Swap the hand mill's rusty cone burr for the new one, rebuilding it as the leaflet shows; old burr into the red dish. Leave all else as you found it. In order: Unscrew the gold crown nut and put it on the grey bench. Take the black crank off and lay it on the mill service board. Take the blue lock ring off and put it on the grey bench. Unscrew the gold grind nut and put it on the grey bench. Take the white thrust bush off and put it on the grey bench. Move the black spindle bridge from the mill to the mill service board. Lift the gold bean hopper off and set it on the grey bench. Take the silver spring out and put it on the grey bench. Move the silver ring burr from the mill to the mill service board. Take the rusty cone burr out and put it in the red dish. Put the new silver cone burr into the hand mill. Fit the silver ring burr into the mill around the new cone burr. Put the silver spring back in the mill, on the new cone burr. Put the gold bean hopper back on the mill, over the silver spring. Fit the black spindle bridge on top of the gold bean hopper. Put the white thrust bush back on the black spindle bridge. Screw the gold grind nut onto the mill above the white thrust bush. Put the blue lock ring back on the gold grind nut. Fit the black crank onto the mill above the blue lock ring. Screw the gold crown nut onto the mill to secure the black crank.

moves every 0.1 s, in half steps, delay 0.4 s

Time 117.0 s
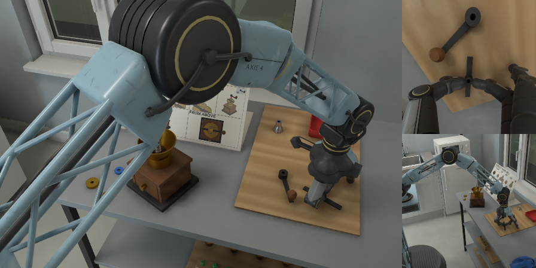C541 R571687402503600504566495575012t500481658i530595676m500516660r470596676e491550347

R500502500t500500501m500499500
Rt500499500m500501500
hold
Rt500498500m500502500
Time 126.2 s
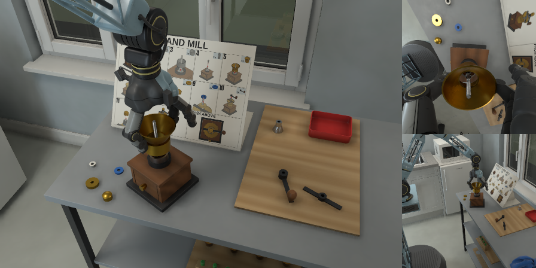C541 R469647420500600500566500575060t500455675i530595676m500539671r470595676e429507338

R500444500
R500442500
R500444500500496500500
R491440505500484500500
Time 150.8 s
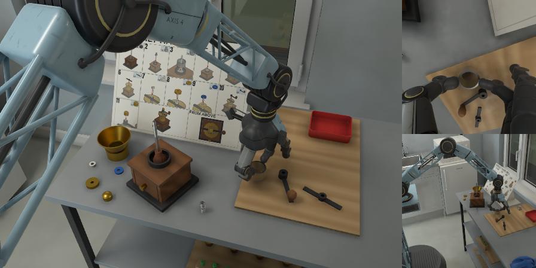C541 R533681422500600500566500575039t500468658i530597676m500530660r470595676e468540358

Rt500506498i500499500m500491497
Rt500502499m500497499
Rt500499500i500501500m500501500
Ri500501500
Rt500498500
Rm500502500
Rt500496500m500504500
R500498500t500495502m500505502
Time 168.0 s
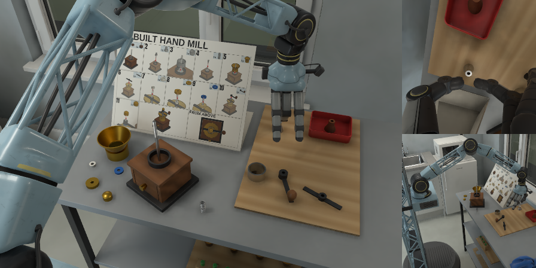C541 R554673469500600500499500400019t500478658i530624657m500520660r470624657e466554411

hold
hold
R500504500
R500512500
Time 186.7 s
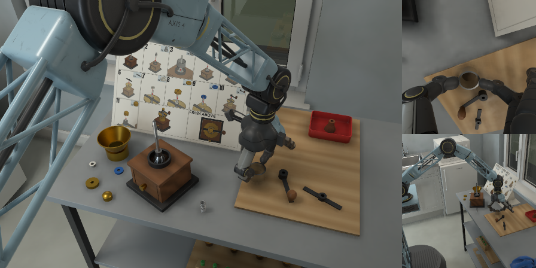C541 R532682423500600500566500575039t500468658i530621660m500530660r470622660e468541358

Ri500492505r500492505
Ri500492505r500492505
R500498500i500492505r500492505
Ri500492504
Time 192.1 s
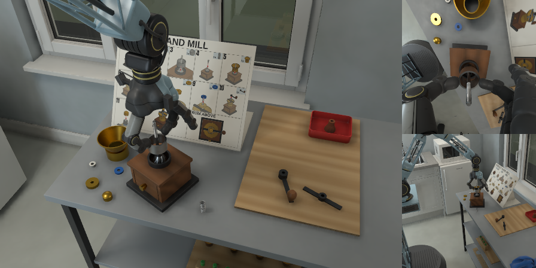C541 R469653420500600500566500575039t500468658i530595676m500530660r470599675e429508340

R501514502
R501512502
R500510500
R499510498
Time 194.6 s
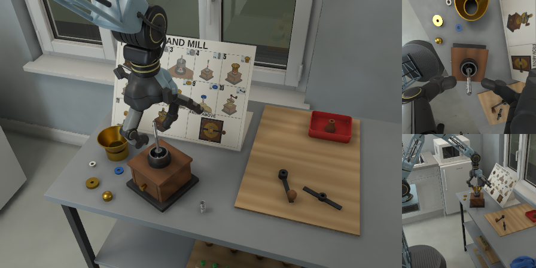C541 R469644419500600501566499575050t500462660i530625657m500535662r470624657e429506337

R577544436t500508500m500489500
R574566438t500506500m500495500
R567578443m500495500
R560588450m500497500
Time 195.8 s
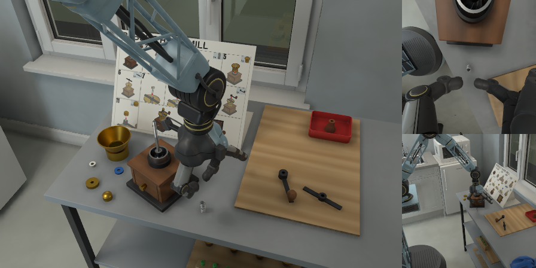C541 R496668396499600500566501575021t500476658i530625657m500520660r470624657e445511338

R500508500t500501501i500502498m500502502r500505496
Rm500501501r500502498
R500502500r500501499
Rm500501500r500502498
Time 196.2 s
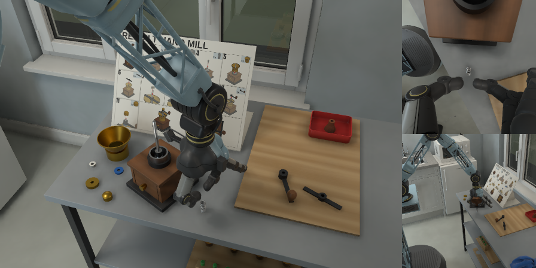C541 R496675396500600500566500575018t500477657i530623658m500518659r470621660e448514342

hold
hold
hold
hold
R500502500
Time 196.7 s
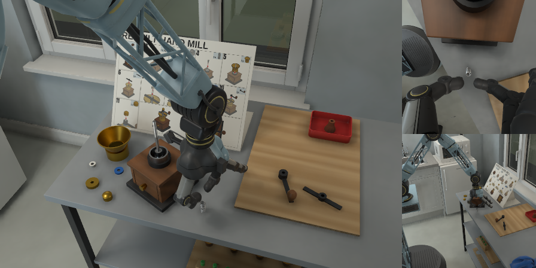C541 R496676396500600500566500575019t500478658i530625656m500520660r470623659e449515343

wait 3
R500506500
R500512500
R498524501
R498530501
R500528500
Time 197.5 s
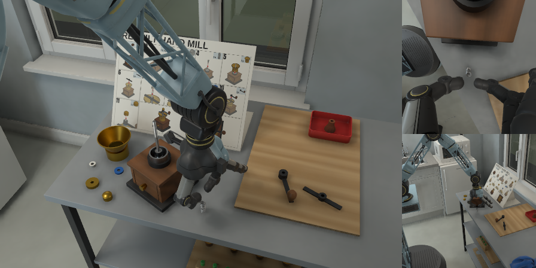C541 R496676396500600500566500575019t500478658i530625656m500520660r470623659e449515343

R500520500t500502500m500498500r500502498
R499512498t500505500m500495500
R499508498t500505500
R502504499t500504500m500496500
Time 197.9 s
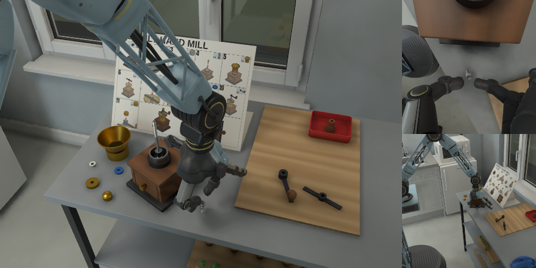C541 R496680396500600500566500575019t500478658i530625656m500520660r470623659e450517345

Rt500501499i500499502m500497499r500502498
Rt500499500i500500501m500499500
Rt500503500m500496500r500503497
Rt500504500m500495500
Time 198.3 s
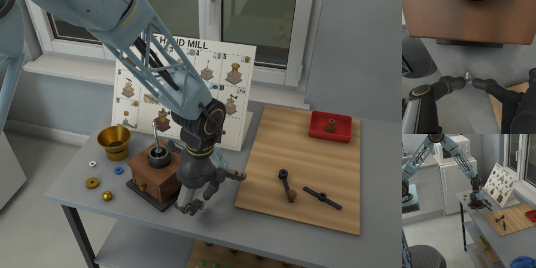C541 R496683396500600500566500575012t500481658i530625656m500516660r470622659e451519347

Rt500505500m500495500
Rt500501498m500497498r500503497
Rt500502497i500498502m500495496r500500499
Ri500496504r500498502
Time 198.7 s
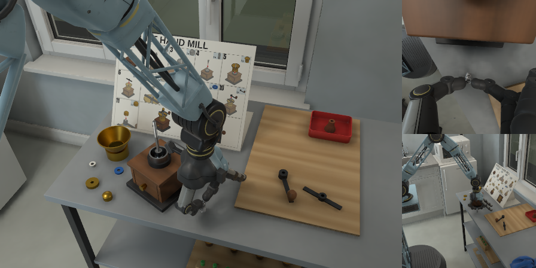C541 R496683396500600500566500575008t500482658i530625657m500514660r470621660e452519347

Rt500505498i500494505m500493497r500497503
Rt500506498i500493506m500493497r500496503
Ri500492506m500492497r500495504
Rt500506497i500492506m500491496r500494504
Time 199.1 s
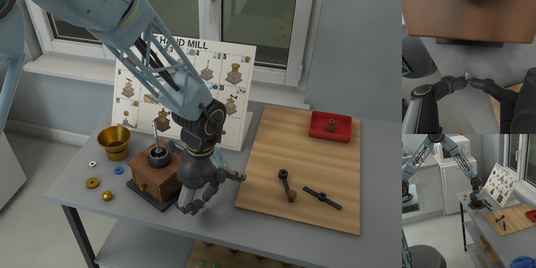C541 R496683396500600500566500575007t500483658i530623659m500513660r470620661e451519347

Ri500493505r500493505
Ri500494504
Rr500494504
R500500500i500497502r500497502
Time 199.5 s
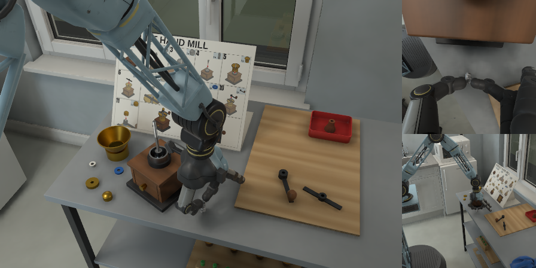C541 R496683396500600500566500575007t500483658i530615665m500513660r470615665e452519347

Ri500497502
R500498500
R500496500
R500494500
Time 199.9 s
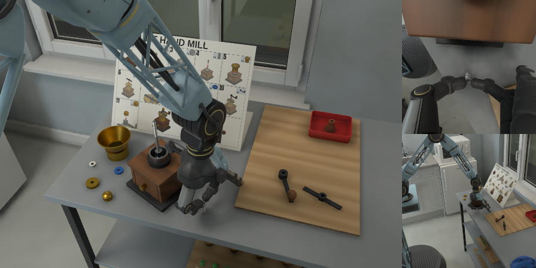C541 R496683396500600500566500575007t500483658i530608670m500513660r470608670e451519347

R500492500
R500492500
R500488500
R500484500
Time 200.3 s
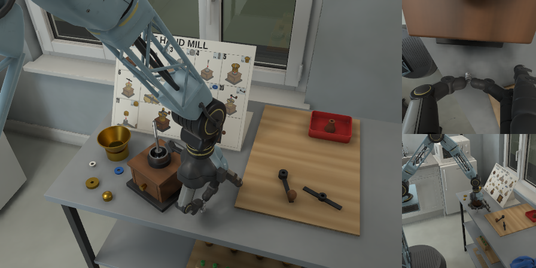C541 R496683396500600500566500575007t500483658i530605672m500513661r470606671e451519346

R500470500
R498456501
R495434504
R490416506
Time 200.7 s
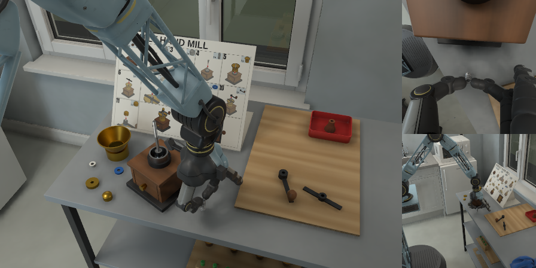C541 R496681396500600500566500575007t500483658i530605672m500513661r470606671e451518345

R483400514
R479392518
R472392526
R463394531
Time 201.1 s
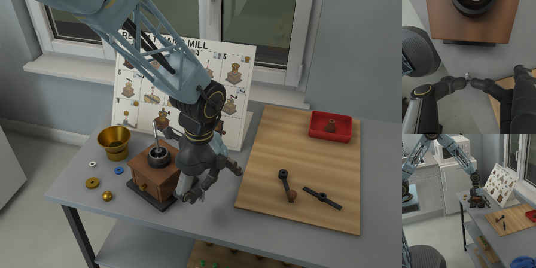C541 R496671397500600500566500575007t500483658i530605672m500513661r470606671e448514341

R454400539
R451404544
R443412550
R440420553
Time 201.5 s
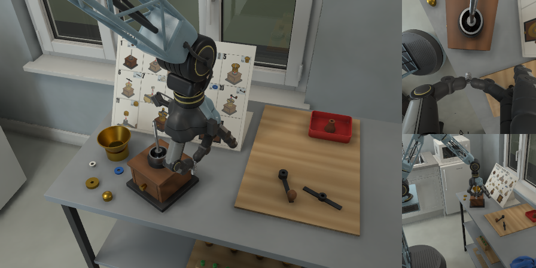C541 R491649401500600501566499575007t500483658i530605672m500513661r470606671e439505331

R439436551
R445454549
R458480537
R471500524
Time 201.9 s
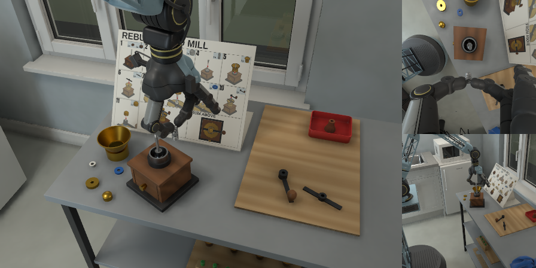C541 R481630410500600501566499575007t500483658i530605672m500513661r470606671e431500325

R485512513
R495514504
R500514500e494504508
R502510499
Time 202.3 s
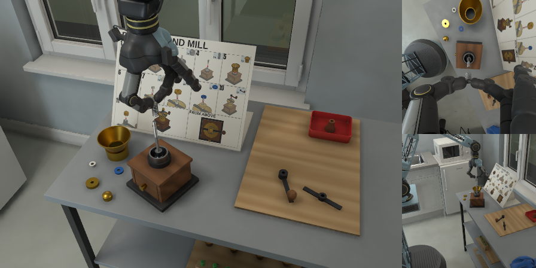C541 R471623418500600500566500575007t500483658i530605672m500513661r470606671e427499325

hold
hold
hold
R500500500
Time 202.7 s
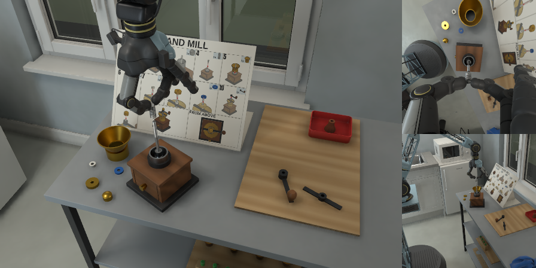C541 R469625419500600500566500575007t500483658i530605672m500513661r470606671e426500327

hold
R501504502
R501510502
R501514502
R500512500
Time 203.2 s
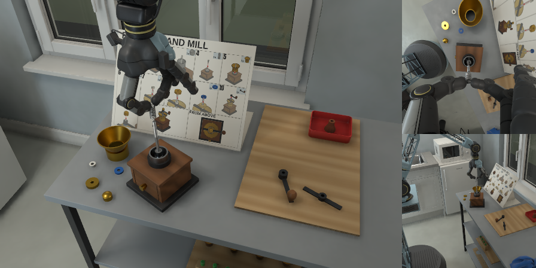C541 R469626419500600500566500575007t500483658i530605672m500513661r470606671e426501328

R500510500
R500510500
R500510500
R500506500
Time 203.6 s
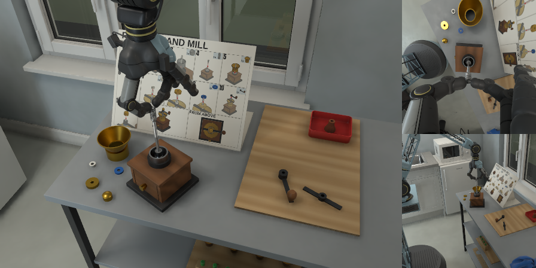C541 R469628420500600500566500575007t500483658i530605672m500513661r470606671e426501329

R499504498
hold
hold
hold
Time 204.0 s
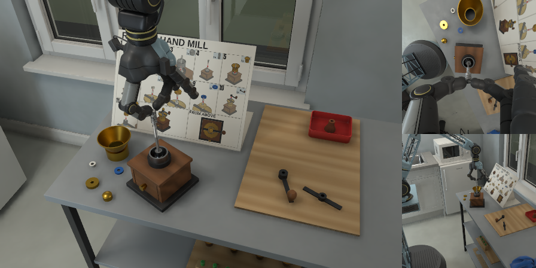C541 R470630420500600500566500575007t500483658i530605672m500513661r470606671e426502330

R500510500
R500522500
R500538500
R501548502
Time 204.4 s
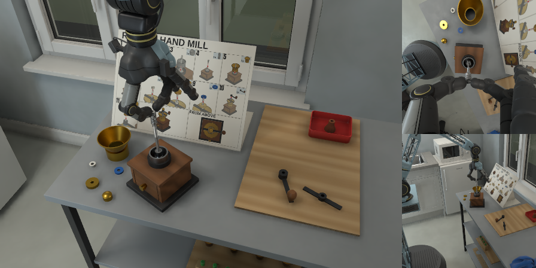C541 R469630420500600500566500575007t500483658i530605672m500513661r470606671e426502330

R500554500
R500554500
R502554499
R503552500
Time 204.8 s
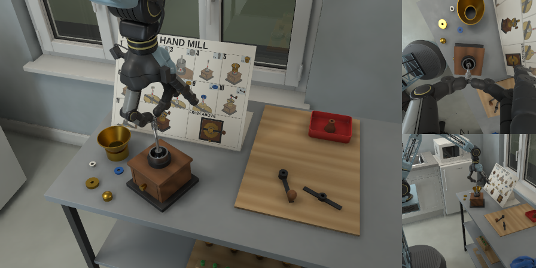C541 R469635420500600500566500575007t500483658i530605672m500513661r470606671e427503332

R500542500
R500528500
R500516500
R500514500
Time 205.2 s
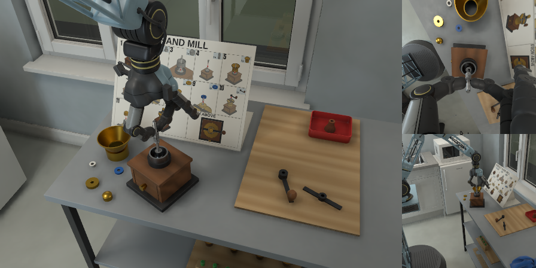C541 R469646420500600500566500575007t500483658i530605672m500513661r470606671e428506337

R500508500
hold
hold
Rt500504498m500493496
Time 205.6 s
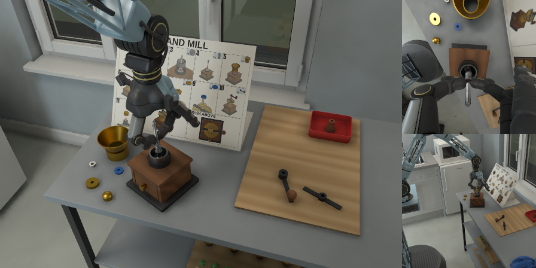C541 R469652420500600500566500575007t500483658i530605672m500513661r470606671e429508340

R500500500t500501499m500497499
Rt500499500m500501500
hold
Rt500499500m500502500
Rt500498500m500502500
Rt500496500m500504500
Rt500499500i500502498m500501500r500502498
R500492500t500497500i500511493m500504500r500510493
R500480500t500495500i500515489m500506500r500514490
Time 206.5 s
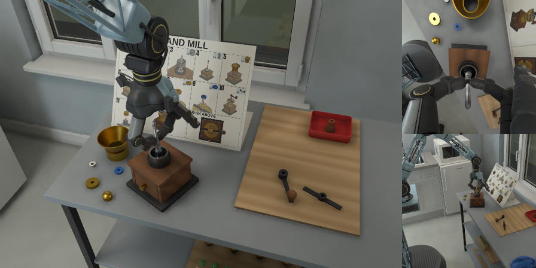C541 R469652420500600500566500575009t500482658i530605672m500514661r470606671e429509340

R500460500t500491500i500514490m500510500r500512491
R502446499t500489501i500510492m500511500r500508494
R500434500t500488500i500506494m500512500r500505496
R498434501t500488504i500503497m500511503r500505496
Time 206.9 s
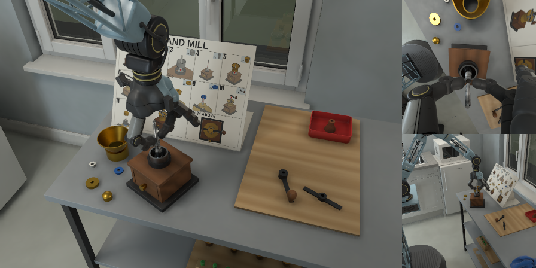C541 R469651420500600500566500575015t500479658i530610669m500517660r470612668e429508340

R483458514500482500500t500488509i500505496m500511508r500504497
R463492531500456500500t500488513i500503497m500511512
R446524545499436498500t500489514i500504496m500511514
R439540551499426498500t500489510m500511510
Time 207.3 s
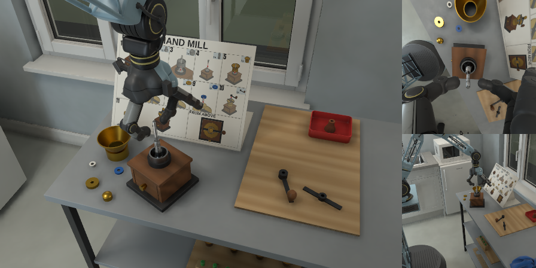C541 R469640420500600500566500575039t500468659i530620661m500530661r470622660e428505335

R439548551500424500500t500490505m500510505
R439552551500424500500t500490501m500510501
R440554550500424500500t500489499m500511500
R439554551501424502500t500489499m500511500
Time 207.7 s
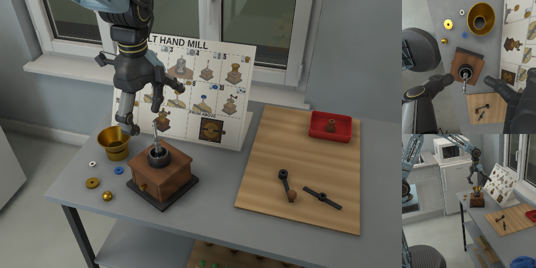C541 R462640426501600500539500592069t500453673i530623658m500546675r470624657e427505335

R440552550501424502500
R442552549501424502500
R445548543502432499500
R454544539502442499500
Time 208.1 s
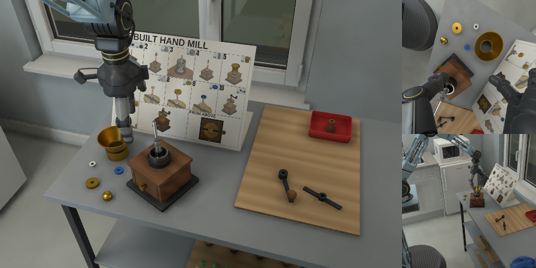C541 R450650437501600500486501599095t500440676i530625657m500558678r470624657e429511344

R465532530503454500500
R475524521501468502500
R488518510501482502500
R493518504
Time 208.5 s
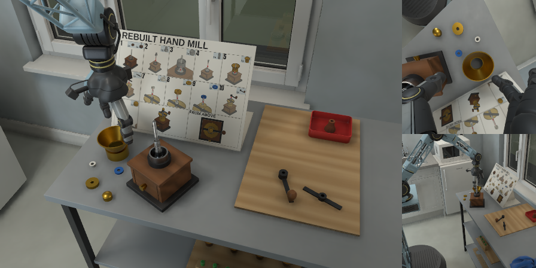C541 R438660446501600499440501580105t500435676i530625657m500563678r470624657e431519354

R498514501
R502508499
hold
hold
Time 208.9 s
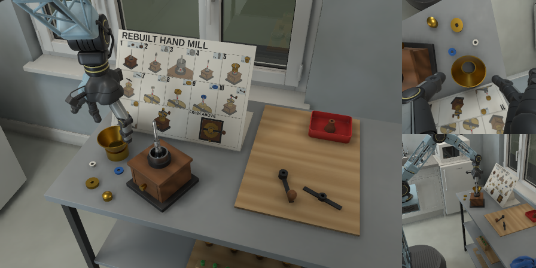C541 R434665450500600500425500566106t500434676i530625657m500563678r470624657e432524359

R500500500
hold
hold
R500508500
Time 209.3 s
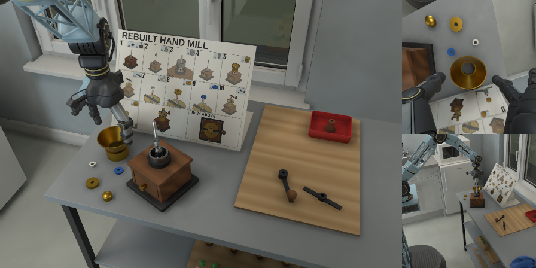C541 R434667450500600500425500566106t500434676i530625657m500563678r470624657e433525359

R500518500
R502534499
R502544499
R500552497
R500550500
R500542500
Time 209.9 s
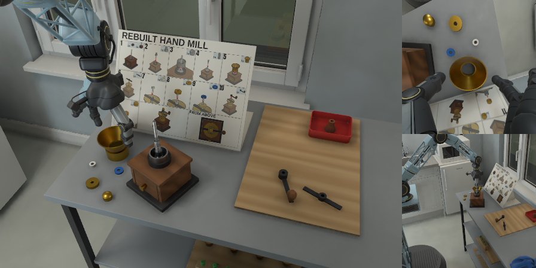C541 R434669450500600500425500566106t500434676i530625657m500563678r470624657e433526360

R500530500t500505500m500498500
R500516500t500508500m500495500
R500510497t500511500m500491500
R502504499t500510500m500489500
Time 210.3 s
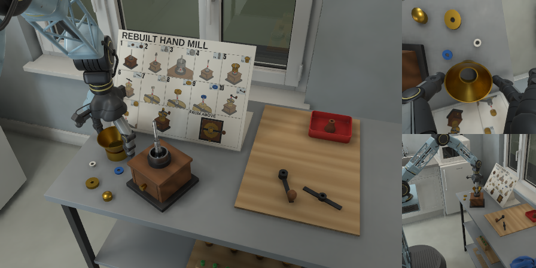C541 R434679450500600500425500566106t500434676i530625657m500563678r470624657e433530364

Rm500489500
Rt500505500m500495500
Rt500498500m500495500
Rt500499500m500495498
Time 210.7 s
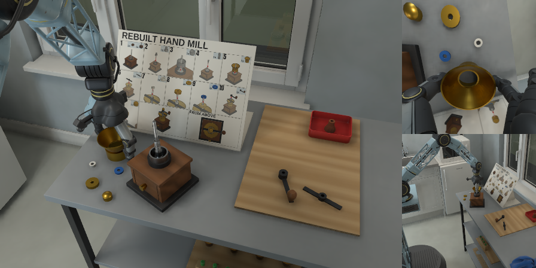C541 R434683450500600500425500566092t500442676i530625657m500557678r470624657e434533366

Rt500503500
Rt500505500m500495495
Rt500505500m500495492
Rt500500501m500495492
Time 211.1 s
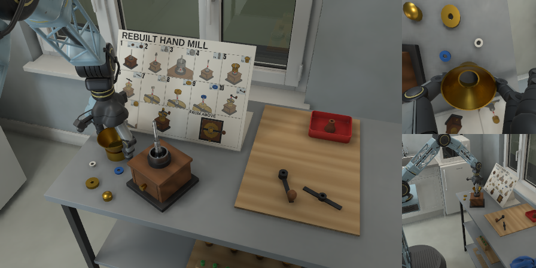C541 R434683450500600500425500566080t500446676i530625657m500549678r470624657e434533366

Rt500501500m500499498
Rt500504500i500498502m500497503r500499501
Rt500509499i500494505m500492503r500493506
Rt500511499i500493506m500488500
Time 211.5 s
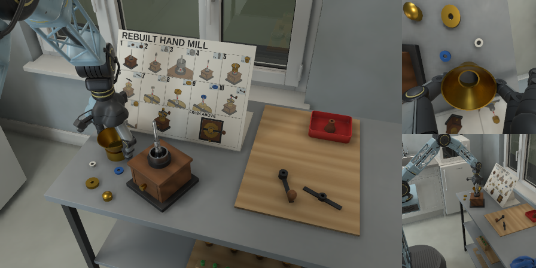C541 R434683450500600500425500566069t500449676i530625657m500542671r470624657e434533366

Ri500492506m500487498r500492506
Rt500508499i500492506m500487495r500492506
R500502500499500498500i500492506m500486495r500492506
Ri500492505r500492505
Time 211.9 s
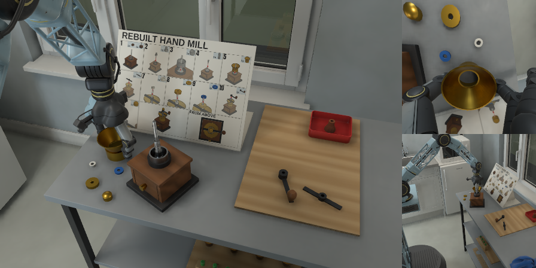C541 R434682450500600501425499566066t500452676i530621660m500541672r470621660e434533366

Ri500492505m500487497r500492505
Ri500492505m500488497r500492505
Ri500492505r500492505
R502500499i500492505r500492504
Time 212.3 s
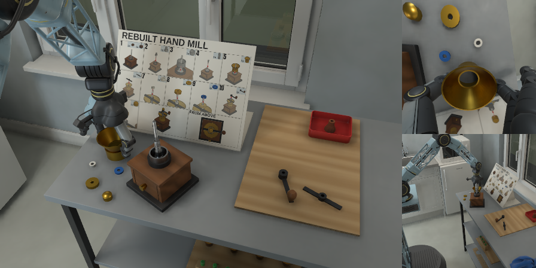C541 R434682450500600501425499566061t500455675i530612667m500539671r470612667e434533366

Ri500492504r500495502
R502498499r500497501
R502496499r500496502
R500494500
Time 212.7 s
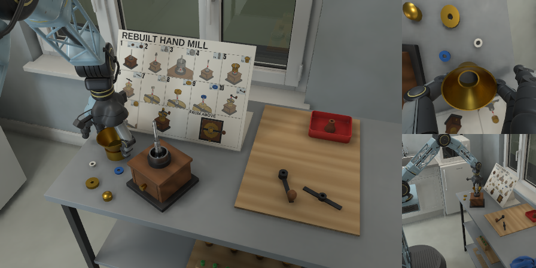C541 R434682450500600500425500566061t500456675i530602673m500540671r470602673e434533366

R500492500i500498501m500488497r500497501
R500490500
R500486500
R500480500500502500500
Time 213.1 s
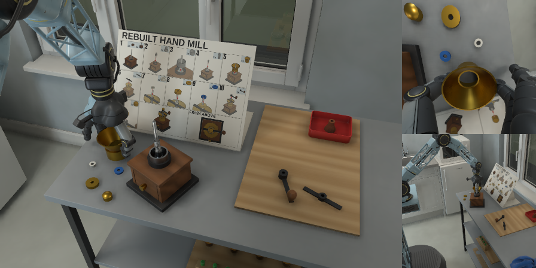C541 R434682450500600500425500566060t500456675i530596676m500539671r470596676e434532366

R500468500500510500500
R502452499500522500500
R506430495500534500500
R511414491500544500500
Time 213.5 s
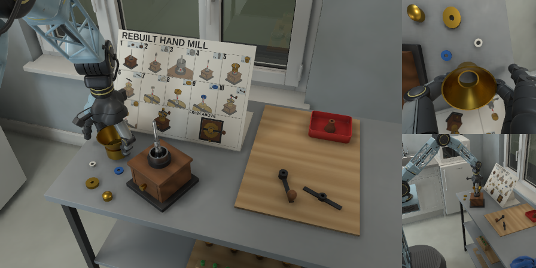C541 R434680450500600500425500566060t500455675i530594677m500538671r470594676e433532365

R518400485500554500500
R525394477500560500500
R534394472500562500500
R541396465498562501500
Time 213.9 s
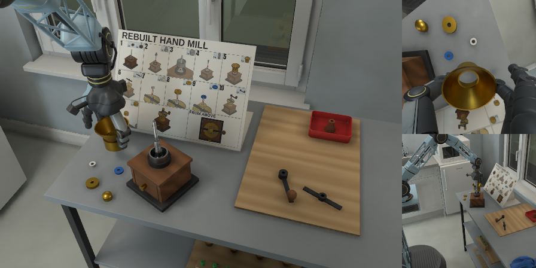C541 R435670449500600500438500578060t500455675i530594677m500538671r470594676e431527362

R548402460498560501500
R552408454498560501500
R559414448498562501500
R564418446497562500500
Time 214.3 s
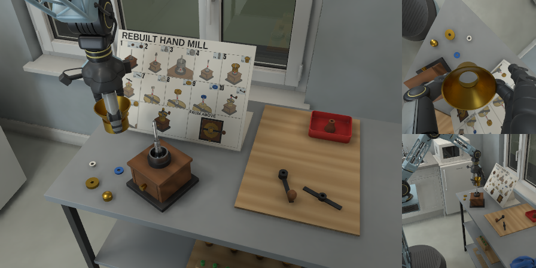C541 R440650444500600501474499597060t500455675i530594677m500538671r470594676e427516351

R570428444497562500500
R572438440499560498500
R569456442500554500500
R561472449498546501500
